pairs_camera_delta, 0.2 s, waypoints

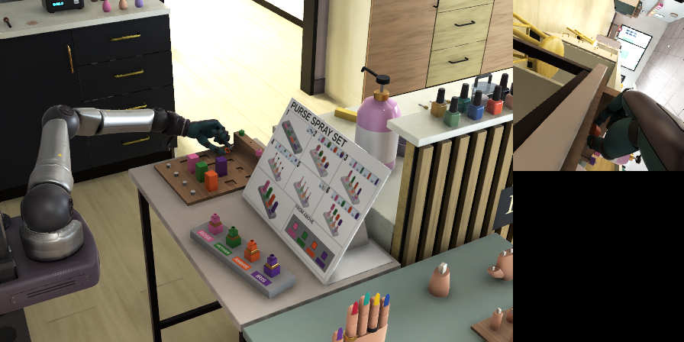R -97 -68 2077, 71 61 -35, 65 -39 65, 6, tips 15 31 125, 16 60 126, 6 44 74, -10 40 66, -21 39 59. Base. Camera 1033, 1 -86 -51

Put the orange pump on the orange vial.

position x=+0 y=+0 z=+0 rotation rx=+0.2 ry=-0.7 rz=+0.2 grip=-6 thumb thumb_x=+2 thumb_y=+18 thumb_z=-6 index index_x=+3 index_y=-17 index_z=-6 middle middle_x=+0 middle_y=+0 middle_z=-2 ring ring_x=+0 ring_y=+0 ring_z=-2 little little_x=+0 little_y=+0 little_z=-3 | base forward=+0 left=+0 turn_left=+0.0
